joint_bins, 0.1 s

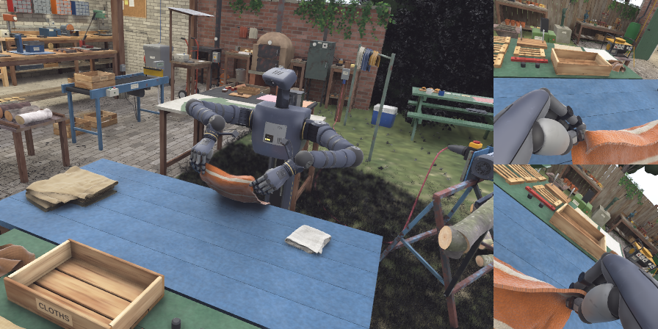R joints 106 28 -99 82 63 -64 62, 701 -106 1007, 19 0 -98, 98 2 19, 0, tips 15 41 124, 22 51 126, 4 48 126, -13 47 122, -28 49 109. L joints 87 45 -80 79 99 -37 45, 697 129 1005, 5 -76 -64, -100 -2 -6, 0, tips 14 -45 124, 22 -56 127, 4 -42 123, -12 -47 122, -27 -49 109. Torso joints 589. Base. Camera 1919 585 1621, -86 -35 -38, -41 91 9

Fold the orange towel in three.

125 125 128 121 127 131 126 0 128 128 128 128 128 128 128 128 128 128 128 128 128 128 128 125 124 130 120 130 129 119 1 128 128 128 128 128 128 128 128 128 128 128 128 128 128 128 128 128 128 128
